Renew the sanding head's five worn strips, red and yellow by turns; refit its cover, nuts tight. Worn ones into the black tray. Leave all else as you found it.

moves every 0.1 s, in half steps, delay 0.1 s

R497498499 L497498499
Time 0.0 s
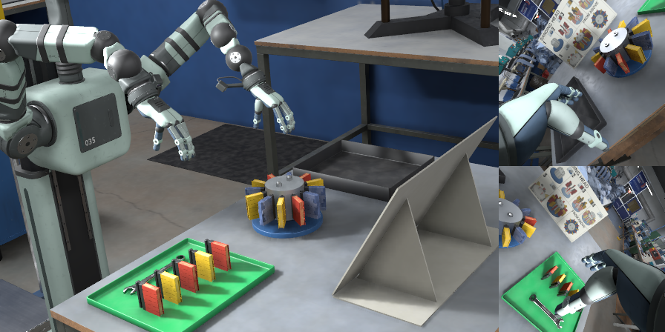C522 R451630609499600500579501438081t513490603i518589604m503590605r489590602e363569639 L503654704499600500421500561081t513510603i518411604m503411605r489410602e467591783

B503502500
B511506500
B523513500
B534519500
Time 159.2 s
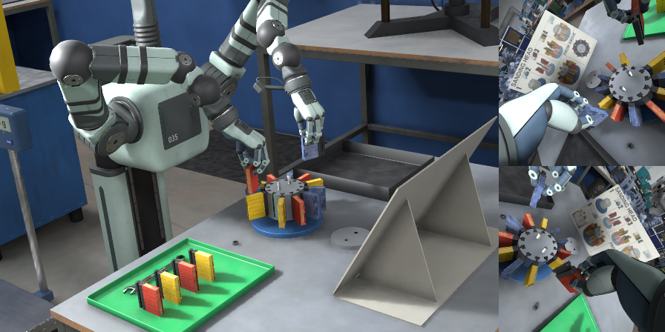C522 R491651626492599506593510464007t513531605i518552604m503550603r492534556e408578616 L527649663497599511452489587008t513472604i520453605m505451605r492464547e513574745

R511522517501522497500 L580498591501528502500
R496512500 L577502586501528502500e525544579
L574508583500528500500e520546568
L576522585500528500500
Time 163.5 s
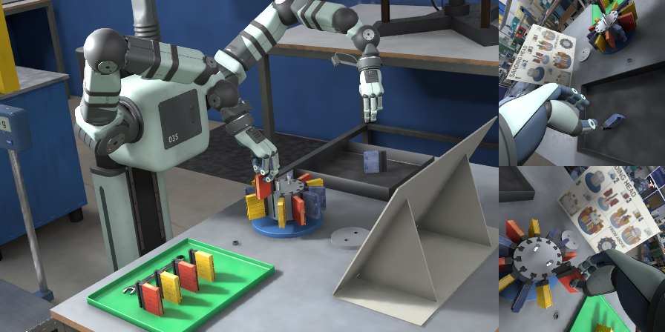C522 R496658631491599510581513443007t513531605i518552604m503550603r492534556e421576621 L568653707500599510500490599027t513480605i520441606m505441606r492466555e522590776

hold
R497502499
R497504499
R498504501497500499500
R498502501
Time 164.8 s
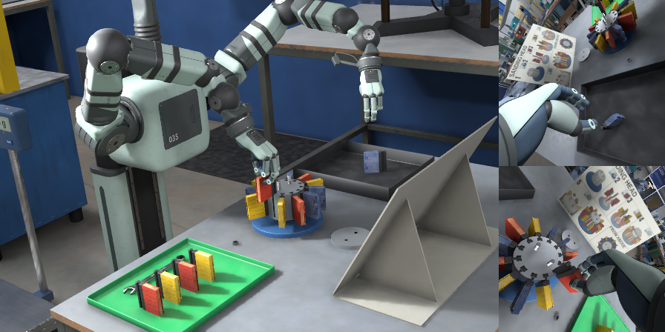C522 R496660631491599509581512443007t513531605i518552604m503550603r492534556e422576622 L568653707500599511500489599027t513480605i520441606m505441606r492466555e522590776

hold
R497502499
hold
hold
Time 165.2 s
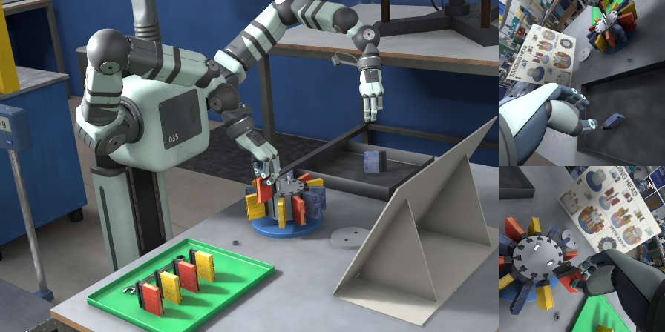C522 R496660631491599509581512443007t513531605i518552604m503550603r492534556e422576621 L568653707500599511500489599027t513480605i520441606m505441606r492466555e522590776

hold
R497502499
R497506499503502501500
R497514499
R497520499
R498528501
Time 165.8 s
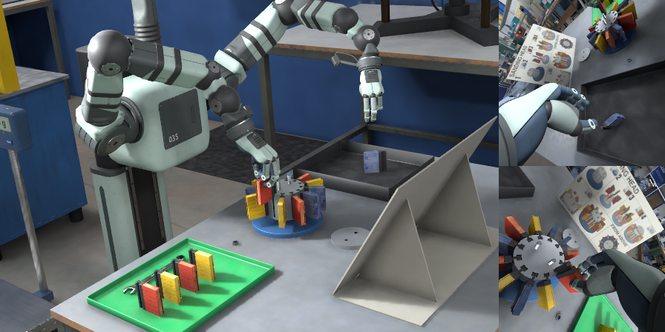C522 R496662631491599510581513442007t513531605i518552604m503550603r492534556e423577621 L568653707500599511500489599027t513480605i520441606m505441606r492466555e522590776

R498530501
R497534499
R497536499502500499500
R497532499
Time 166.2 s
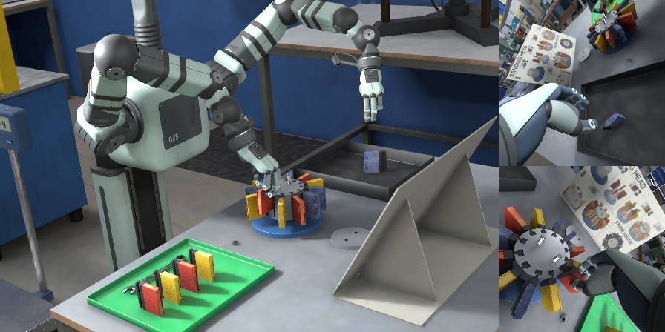C522 R496669631491599510581513442007t513531605i518552604m503550603r492534556e426580620 L568653707500599511500489599027t513480605i520441606m505441606r492466555e522590776

R496526500501500497500
R496516500
R497508499 L496498500
hold
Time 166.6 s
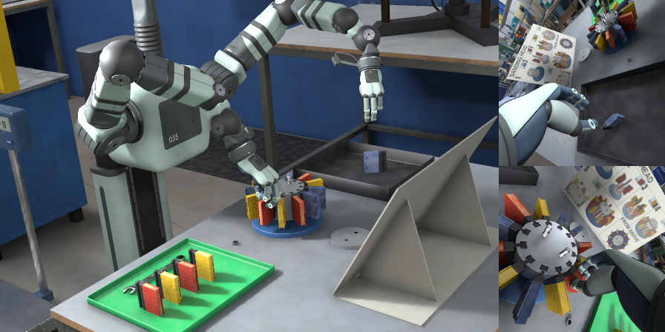C522 R496674631492599511581513442007t513531605i518551604m503550603r492534556e429582618 L568653707500599511500489599027t513480605i520441606m505441606r492466555e522590776

hold
hold
Rt500510497i500496499m500496498 L486500478500506500500
R498502501t500503499i500499499m500499499 L472500456500512500500
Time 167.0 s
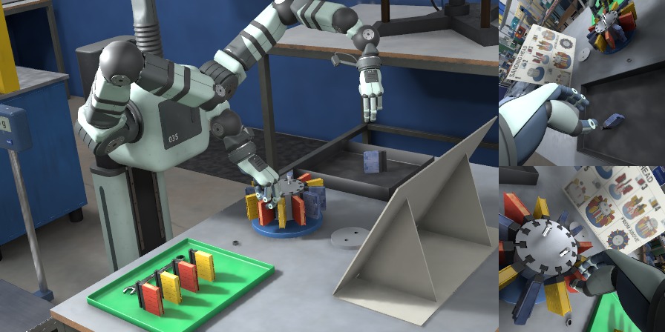C522 R496675631492599511581512442007t513531605i518551604m503550603r492534556e429582618 L568653708500599511500489599027t513480605i520441606m505441606r492466555e522590776

Rt500499500i500501500m500501500 L455500429500518500500
R497500499 L441500407500524500500
R497486499i500501500m500501500 L435500399500526500500
R495466496500498500500t500499500i500502500m500501500 L434500397500528500500
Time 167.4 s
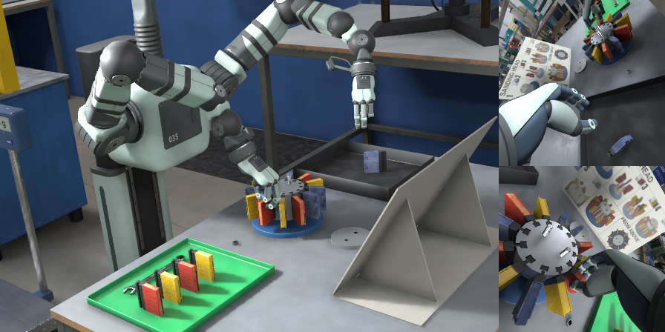C522 R496675631492599511581512442010t513529605i518552604m503551603r492534556e429582618 L559653693501599511512489599027t513480605i520441606m505441606r492466555e523588768

R486442485500486500500t500497499i500503500m500503500 L433500398500528500500e513498423
R471428469500468500500i500503500m500503500 L433500398497526499500
R452444443497444499500t500496500i500503501m501503501e386520445 L433500398497526499500
R435468421496424500500t500495501i501502501m501503502e376550432 L434500397500528500500
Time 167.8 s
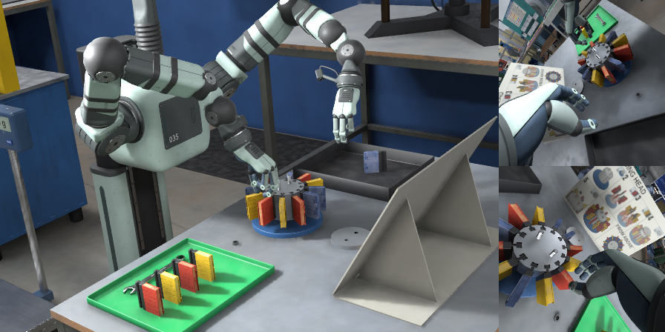C522 R493664628491599510587513452015t513527604i518555604m503554603r492534556e418579616 L546654671503599510532489594027t513480605i520441606m505441606r492466555e525587751

R427488409496414500500m502502502 L434504397500528500500
R426496407496410498500t500498500i501499500m502500501 L435506399498526501500
R428500410496408498500 L437510402498526501500
R430504412496410498500 L441516407500526500500
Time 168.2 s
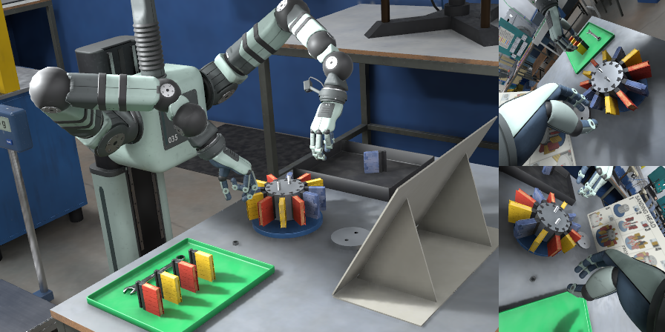C522 R479660609488599501599511509022t513523605i519557605m505557605r492534556e392591604 L532654649505599509551489586027t513480605i520441606m505441606r492466555e523587731

R431516414496412498500 L456530431500520500500
R437528419496418498500 L471538459498512501500
R457542447496442498500 L488532484
R479550475497470499500 L499518498
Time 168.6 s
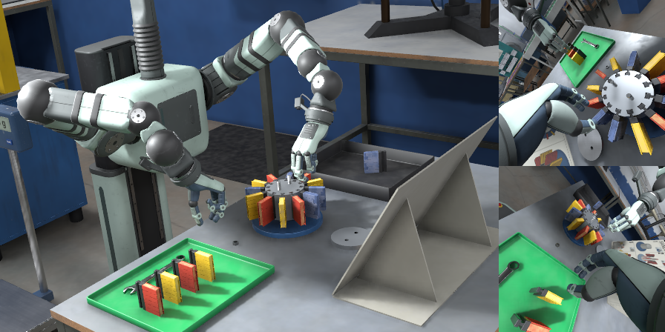C522 R464664589493600494574509567021t513523605i520556605m505556605r492534556e390594603 L522660633506599509563489577027t513480605i520441606m505441606r492466555e519593714

R490540492498488501500 L500508504
R496522500 L498502504
R499508503498500501500
hold
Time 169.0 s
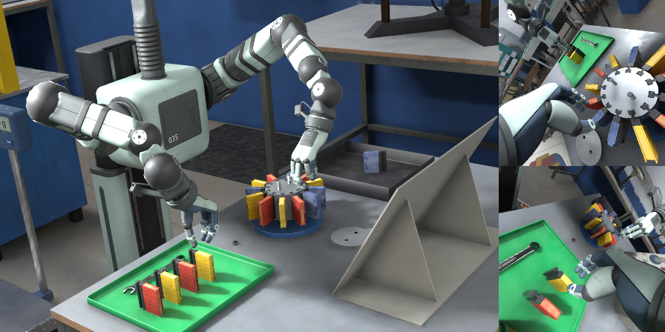C522 R461672586494600492564509576021t513523605i520556605m505556605r492534556e393596601 L522663632506599508563490577027t513480605i520441606m505441606r492466555e519594713

hold
hold
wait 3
R502496506 L502500506
hold
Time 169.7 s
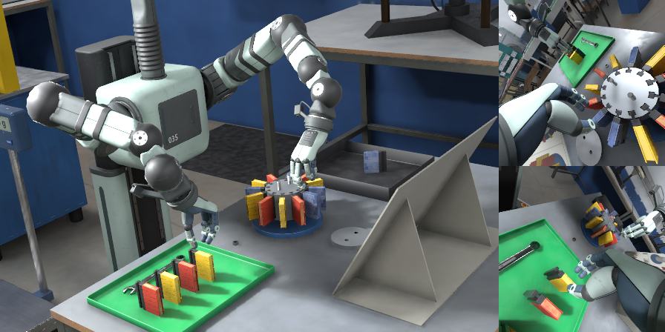C522 R461672586494599492564510576021t513523605i520556605m505556605r492534556e393596601 L522663632506599508563490577027t513480605i520441606m505441606r492466555e519594713

hold
hold
R497510502 L503510505t500497500i500504500m500502500
R494522502 L507522507t500494500i500507500m500506500
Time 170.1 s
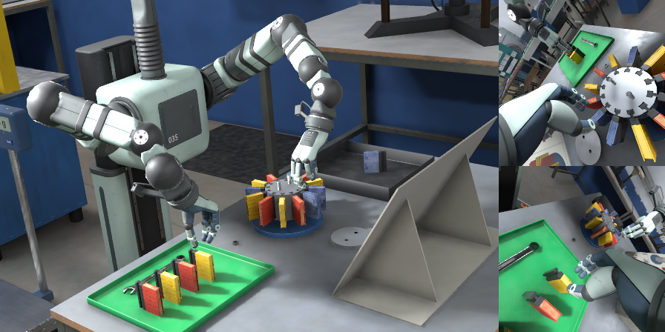C522 R461672586494599492564510576021t513523605i520556605m505556605r492534556e393596601 L522663633506599508563490577027t513480605i520441606m505441606r492466555e519594714

R497532502 L507536507t500494500i500508500
R498534501 L504540507t500495499i500508499m500506499
R498530501 L502534506t500495499i500508499m500506499
R499520503 L500524504t500495500i500502499m500505500
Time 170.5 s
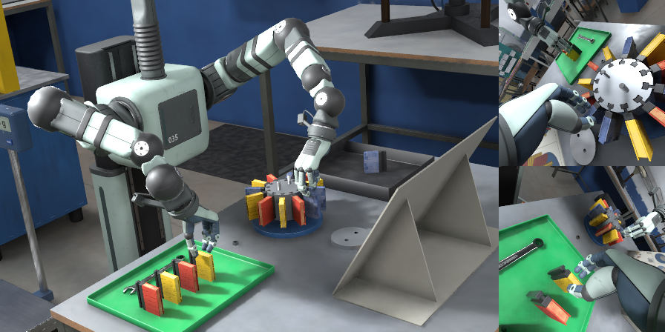C522 R461679586494599492564510576021t513523605i520556605m505556605r492534556e394598600 L523670633506599508563490577013t513474605i520449606m505447605r492466555e521597713

L500512504t500501500m500504500
R499500503 Lt499500500i499504499m501500500
Lt500494498i499506499m500502499r500500499
Lt501488497i499509498m500504498r500500497
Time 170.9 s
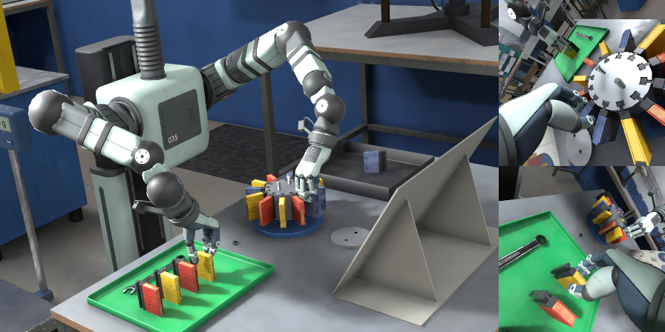C522 R460681586494599492564510576021t513523605i520556605m505556605r492534556e394599599 L523673633506599508563490577011t513474605i520450606m505451605r492466555e522598713

Rt501507500i498497500m499497500 Lt501486495i498510497m499506497
Rt501509499i499494498m499494497 Lr500500498
Rt501509499m499494498 Li498510496r500500498
Rt501510498i500494498m499494497 Lr500500498
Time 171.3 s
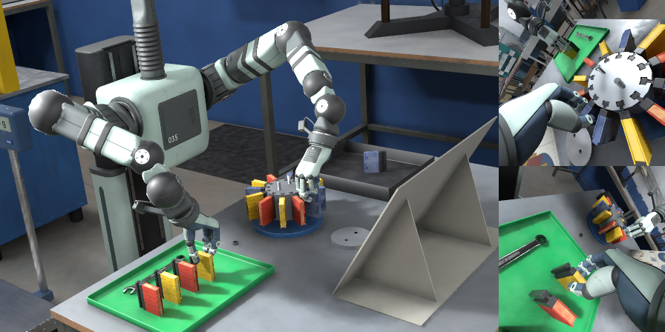C522 R460681586494599492564510576013t513528605i518553605m505553604r492534556e394599599 L523673633506599508563490577008t513471604i520451606m505452605r492466553e522598713

Rt501511497m499494497 Lr500500498
Rt500512496i499496499
Rt500512496m500494497 Lr500500498
Rt499512496
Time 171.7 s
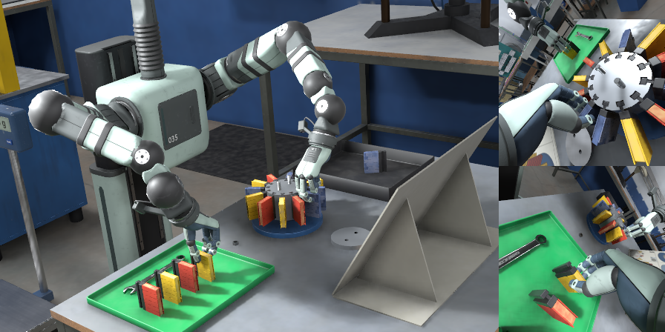C522 R460681586494599492564510576008t514531604i519552604m503550603r492534556e394599599 L523673633506599508563490577008t513472604i521451606m505452605r492466550e522598713

hold
Lr500499498
hold
hold
R499480503 L500492504
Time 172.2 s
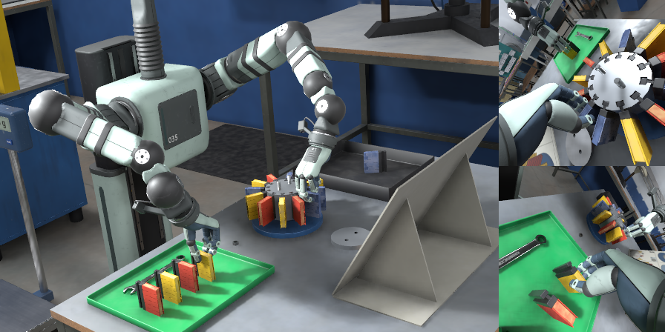C522 R460681586494599492564510576007t513531604i518552604m503550603r492534556e394599599 L523673633506599508563490577008t513472604i521451606m505452605r492465548e522598713

R499460503 L500482504r500499500
R499434506e493480512 L500466504500502500500
R500416507 L502450503501502502500
R509402513 L501442502502500503500
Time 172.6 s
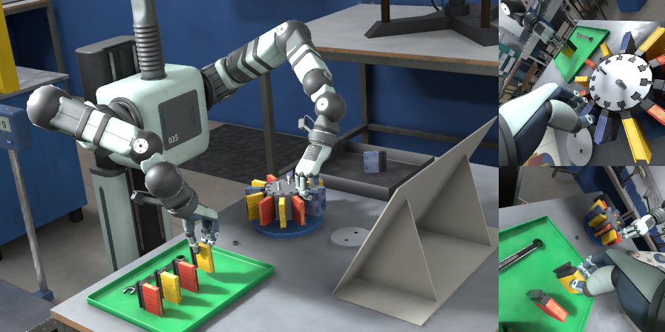C522 R461674586494599492564510576007t513531604i518552604m503550603r492534556e393596601 L523671633506599509563489577008t513471604i521450606m505452605r492464547e521597713

R522400524 L503440501503500505500
R547418544501498502500 L502440503
R569442560501496502500 L502446506
R583464570501494502500 L504454514
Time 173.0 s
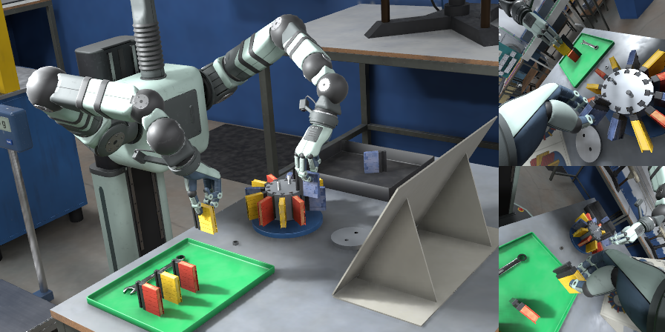C522 R466654590494599492564510577007t513531604i518552604m503550603r492534556e395588606 L523659633503599510564490576008t513472604i521451606m505452604r492464547e519593713

R588478574 L509464530
R589490576500496500500 L525470565
R589494576500494500500e579504509 L536476598499500498500e524476582
R590496578500494500500e584508513 L540484614
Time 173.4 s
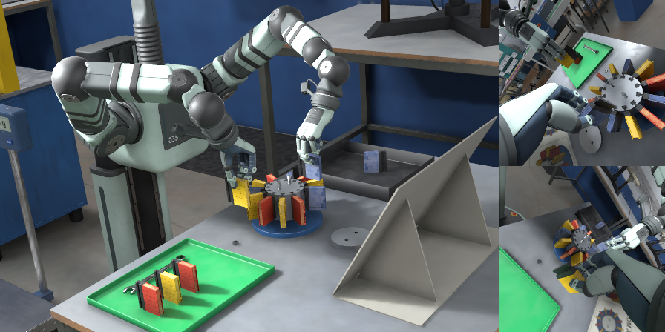C522 R485649605493599492561511579007t513531604i518552604m503550603r492534556e408586608 L526651640503599511564490576007t512472604i521452606m505452605r492464547e519588720

R591498575500496500500e587508521 L541492616499500498500
R590502573500496500500e589510528 L542496613
R587506573500496500500e591514534 L542496613
R586518571500496500500 L542496613
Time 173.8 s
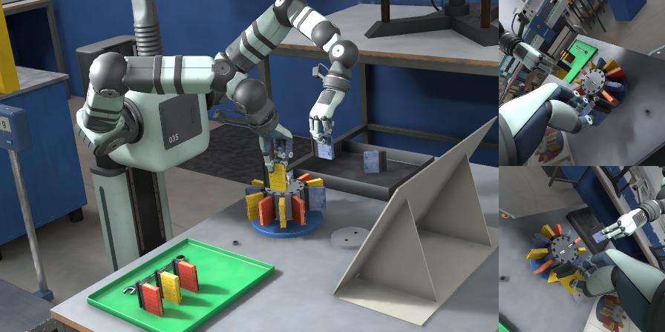C522 R505649621492599492557511581007t513531604i518552604m503550603r492534556e426587613 L536649664504599509563490577007t512472604i521452606m505452605r492464547e522584741

R577528565500496500500 L539498613501500497500
R547530541 L539502613
R514524515 L540508610499500498500
R497512499 L537518607i497510496
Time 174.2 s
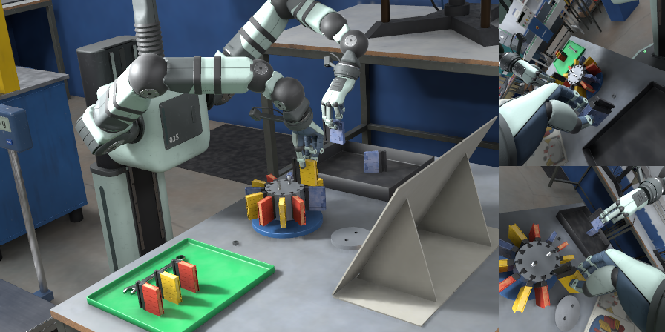C522 R521655634492599491555512583007t513531604i518552604m503550603r492534556e442591620 L545649689505599509563490577007t512472604i521452606m505452605r492464547e520582759

L535532603
L533554593502500499500
L529576579501500497500e516530528
L519596556
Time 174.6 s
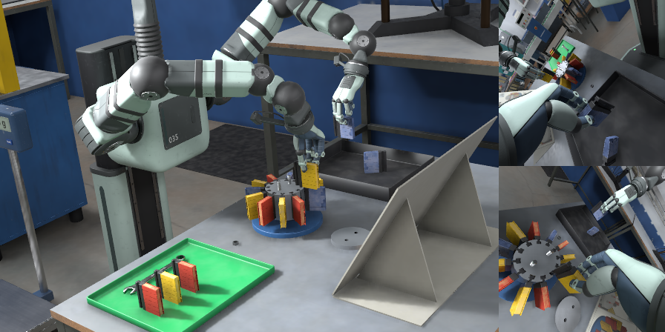C522 R521656634492599491555511583007t513531604i518552604m503550603r492534556e443592619 L553657711506600508563490577007t512472604i519452605m505452605r492464547e519584770

L511602536
R497500499 L502578515
L499546503
L497524499
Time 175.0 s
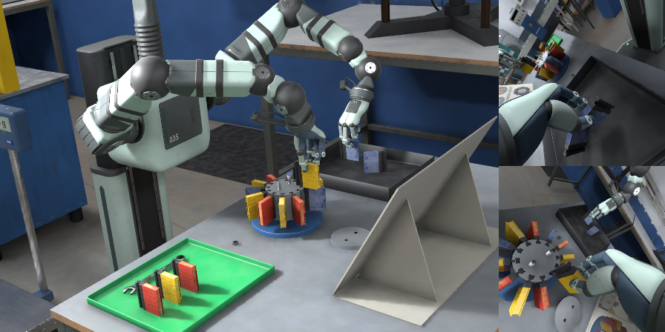C522 R521656634492599491555512583007t513531604i518552604m503550603r492534556e443592619 L557677720506599508563490577007t512472604i519452605m505452605r492464547e524592773

L497512499
L496506500
hold
hold
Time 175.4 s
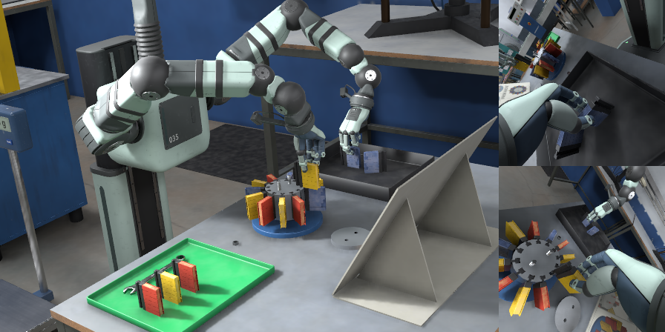C522 R521656634492599491555511583007t513531604i518552604m503550603r492534556e443592619 L557681720507599508563489577007t512472604i519452605m505452605r492464547e525594773

hold
Lt503487496m500504498
hold
R494498499 L496496498
R493498497
hold
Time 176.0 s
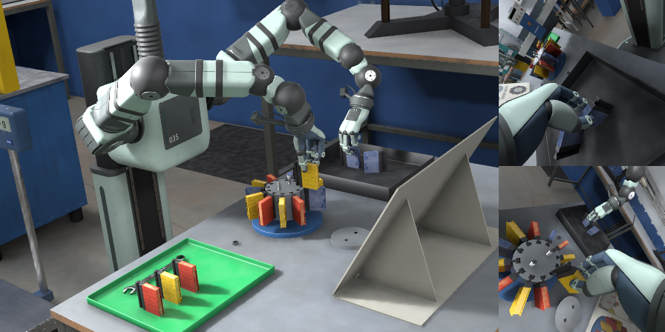C522 R521656634492599491555511583007t513531604i518552604m503550603r492534556e443592619 L557681720507599508563489577008t512472604i519452605m505452605r492464547e525594773

hold
L497498499
R497500499 Lt502490498i499507498m500503499
R499504498501500502500 Lt501497499i500503499m500501499
R499508498 Lt500500499i500499500m500499500
